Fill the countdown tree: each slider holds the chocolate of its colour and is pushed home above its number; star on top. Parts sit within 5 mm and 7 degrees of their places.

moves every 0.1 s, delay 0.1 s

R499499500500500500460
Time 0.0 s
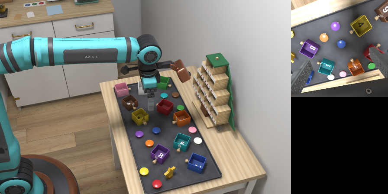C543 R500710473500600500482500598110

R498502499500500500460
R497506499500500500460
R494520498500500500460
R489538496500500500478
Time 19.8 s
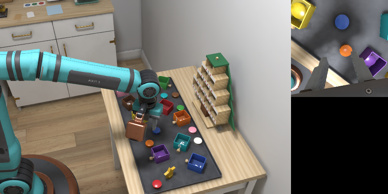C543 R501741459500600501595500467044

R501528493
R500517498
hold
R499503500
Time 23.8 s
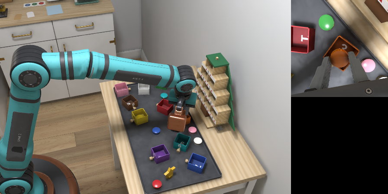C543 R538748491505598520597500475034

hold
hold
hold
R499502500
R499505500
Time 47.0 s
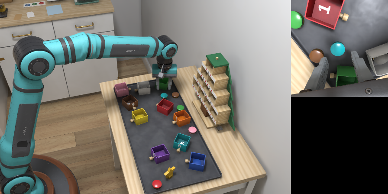C543 R520749531500600500400500500044

R500502499
hold
hold
hold
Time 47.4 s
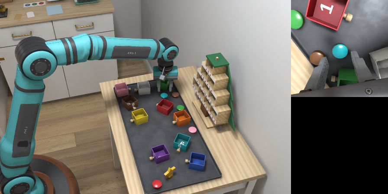C543 R520750531500600500400500500044

R499506499
R499514499499499500500
R499521499
R499523500
R499519499500500500500
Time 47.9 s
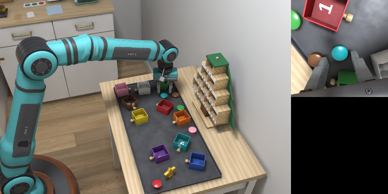C543 R520754531500600499400500499044

R499513499
hold
hold
hold
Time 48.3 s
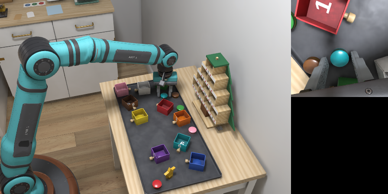C543 R520759531500600499400500499044

R499499499500500500487
hold
hold
hold
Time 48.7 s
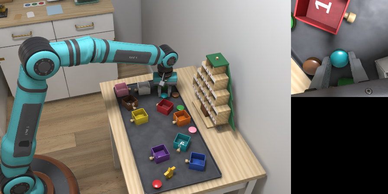C543 R520759531500600499400500499034

R500498499
R500494499
R500487499
R499472499
R499457499
R500447496
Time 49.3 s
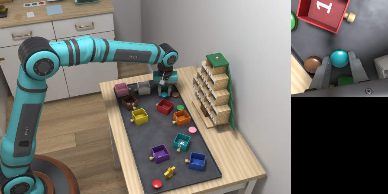C543 R521755531500600499400500499034

R501446491501499500500
R504457477502496500500
R507470461503494500500
R510483446504491500500
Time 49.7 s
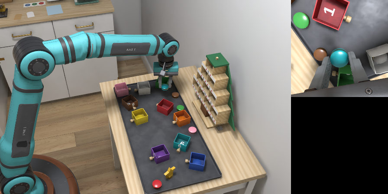C543 R521741528500600500400500497034

R512491435505490500500
R514496428506489501500
R515498425506488501500
R515498424506488501500
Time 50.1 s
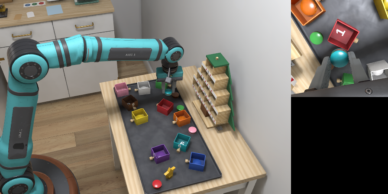C543 R525738510499600506401500487034

R515499424506488501500
R515499424505488501500
R515499423505488501500
R515499424505488502500
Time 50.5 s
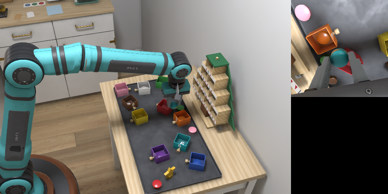C543 R529738487497599512403500475034

R514500425505488502500
R514503431505489502500
R512508439504491502500
R508519455503493501500
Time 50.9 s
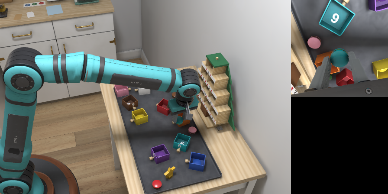C543 R534739466493598517407500463034

R505530471
R502532485
R500528494
R499517498
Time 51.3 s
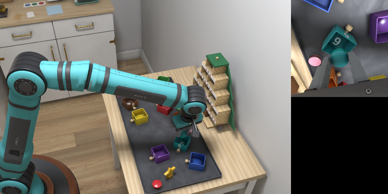C543 R536747457492598519409500459034

hold
R499502500
hold
hold
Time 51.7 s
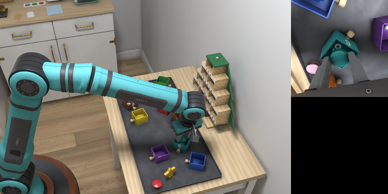C543 R535750456492598519409500459034

hold
hold
hold
R499499501
R499499502
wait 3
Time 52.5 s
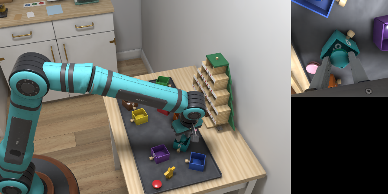C543 R535750457492598518409500459034

hold
R499501500
R499504500
R500505499
R500505497499500500500
R500505497493500497500
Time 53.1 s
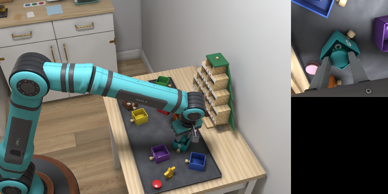C543 R535751457492598518409500459034

R500506498487500494500
R499509500484500492500
R499511502484501493500
R499511502489507495500
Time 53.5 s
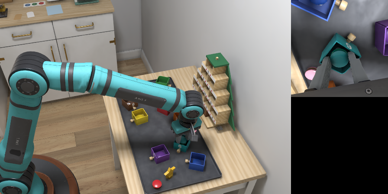C543 R536754456497600507409500459034

R499509501494514497500
R499506501497522499500
R499502500499528500500
R499501500500534500500
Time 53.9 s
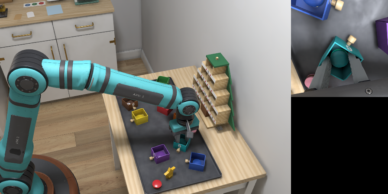C543 R536757456500600500404500472034

R499499500500538500500
R499499500500537499500
R499498500500533500500
R499499500500525499500
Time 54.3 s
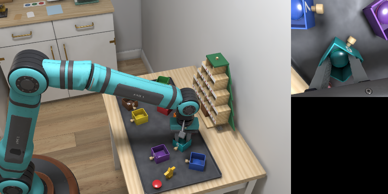C543 R536757456500600500400500508034

R499499500500519500504
hold
hold
hold
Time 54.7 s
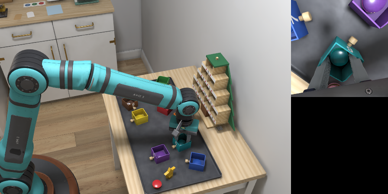C543 R536757456500600500404500528036

hold
hold
R499499500500500500494
hold
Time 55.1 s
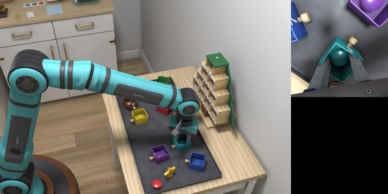C543 R536757456500600500404500529030

hold
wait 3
R500493500
R500486500
R499470499
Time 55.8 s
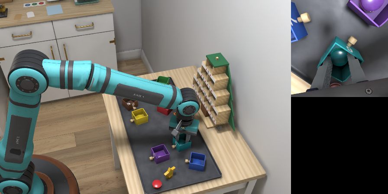C543 R536756456499600500404500529031

R498457498
R494453491500499500500
R488457481500497500514
R478470463500493500500
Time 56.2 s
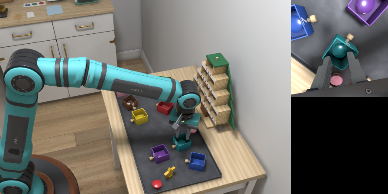C543 R535744454500600500404500528034

R469482446500490500500
R461490433500488500500
R457493425500487500500
R455494423500486500500
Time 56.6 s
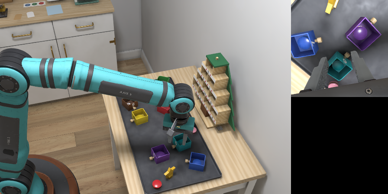C543 R525740437500600500402500517045

R455496422500486500500
R458498428499487500500
R463503436499489500500
R472516453499492500500
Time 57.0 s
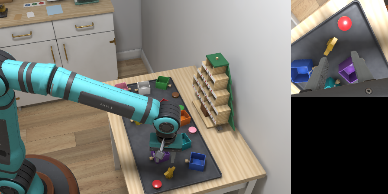C543 R512739416500600500400500504045

R482528470499495500500
R490533485499497500500
R495529493
R497518498
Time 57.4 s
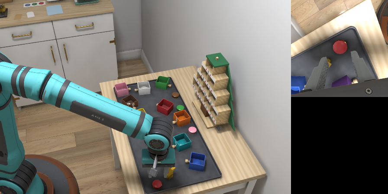C543 R508748408500600500400500499045

hold
hold
R499500501
hold
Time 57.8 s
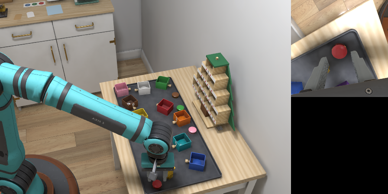C543 R508750408500600500400500499045

hold
R500507501
R500514501
R500521501
R500523501
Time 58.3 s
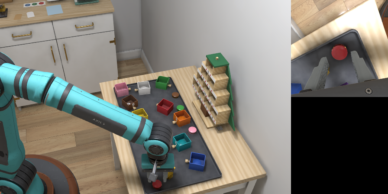C543 R508753408500600500400500499045

R499519501
R499514501
hold
hold
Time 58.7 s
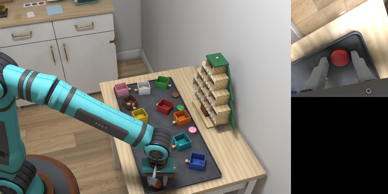C543 R508759408500600500400500499045

hold
R499499500500500500487
hold
hold
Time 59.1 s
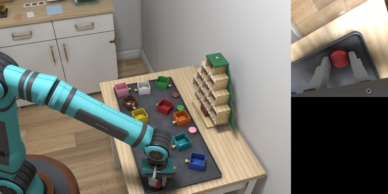C543 R508759408500600500400500499034

hold
R499498501
R499494501
R499487501
R499471501
R499456501
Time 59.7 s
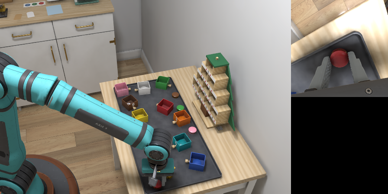C543 R508758408500600500400500499034

R499447504
R500446509
R502457523499499500500
R504471539498499500500
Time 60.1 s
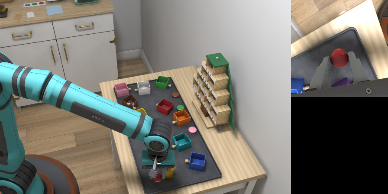C543 R508743409500600500400500499034

R506484555497498500500
R507492567496498500500
R508496574495498500500
R508498578495498500500
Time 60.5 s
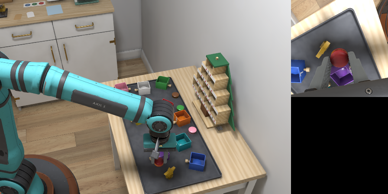C543 R510738424500600496400500497034

R508499579495498500500
R508499579496498499500
R508499579496497499500
R508499579496497499500
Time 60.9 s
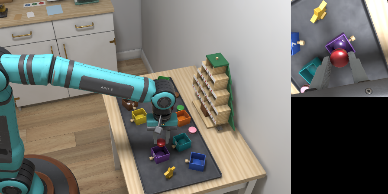C543 R513738447500600491400500495034

R508498579496497499500
R508499579496498500500
R508499579496498500500
R509499579496498500500
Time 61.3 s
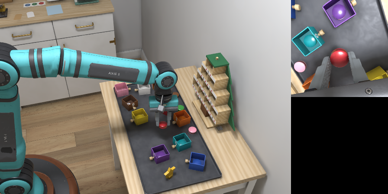C543 R516738470501599486400500493034

R508499578496498499500
R508500577496498499500
R507503571497498499500
R506508562497498500500
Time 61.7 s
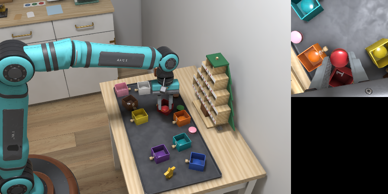C543 R519738493502598481400500491034

R505520546
R503530529499499500500
R501533514
R500528505
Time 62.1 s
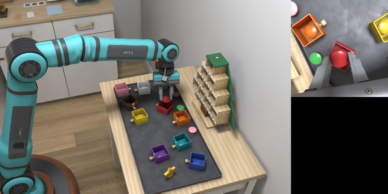C543 R521744507502598479401500490034

R499517501
hold
hold
hold
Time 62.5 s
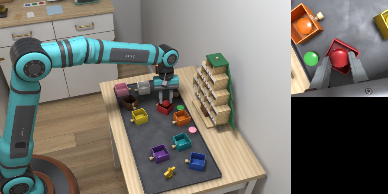C543 R521750508502598479401500489034

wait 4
R500499498
hold
hold
R499502498
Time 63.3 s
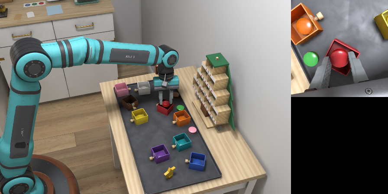C543 R521750508502598479401500489034

R499504498500500499500
R498505499
R499504501501500499500
R499505502507500501500
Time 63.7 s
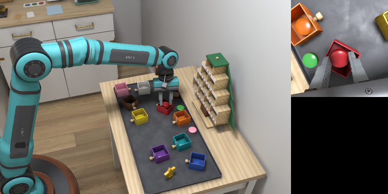C543 R521752508503598479401500489034

R499506501514500502500
R499509499518500502500
R499511498518499502500
R499512498513494501500
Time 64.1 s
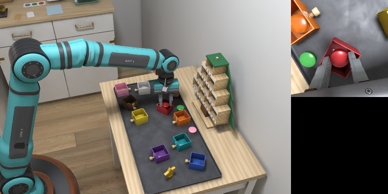C543 R521754508501600493401500489034

R500509499507486501500
R500505499503478500500
R499502499501470500500
R499500499500465500500
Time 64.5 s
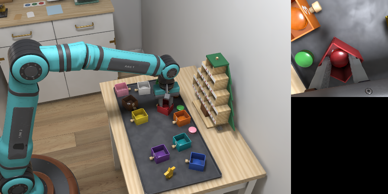C543 R521757508501600500404500472034

R499499499500461500500
R499499499500462500500
R500499499500466500500
R500499500500473500500
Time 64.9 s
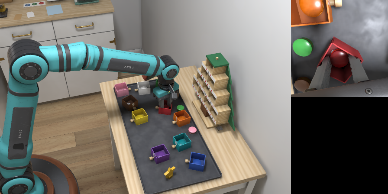C543 R521757508501600500422501438034

R500499500500480500504
hold
hold
R499498499
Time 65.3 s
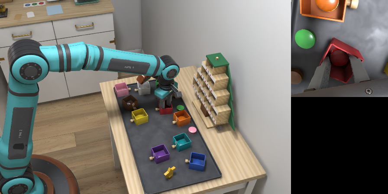C543 R521757508501600500433500425036

hold
hold
R499499499500500500494
hold
hold
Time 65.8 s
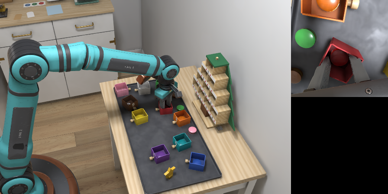C543 R521757508501600500434500425030

hold
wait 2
R499494499
R499487499
R499472499
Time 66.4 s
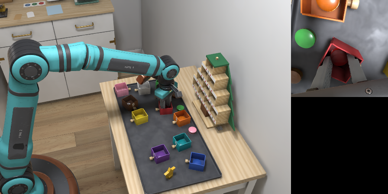C543 R521756508501600500434500425031

R500459499
R501452496500504500500
R505454494500507500514
R519468496500509501500
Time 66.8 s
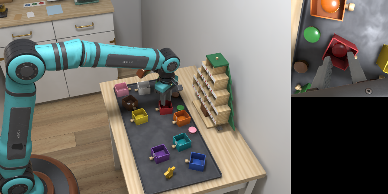C543 R521745507501600500432500427039

R536485501500509501500
R548508506500508500500
R550525508500507500500
R538529506
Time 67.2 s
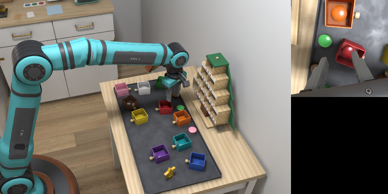C543 R533743508500600500426500433045

R524525504
R511515501
hold
hold
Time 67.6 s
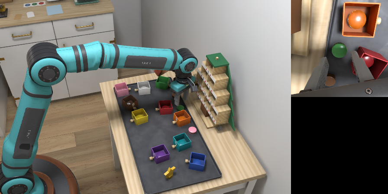C543 R539750509500600500424500435045

R500500500
hold
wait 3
R499506499
R498514499
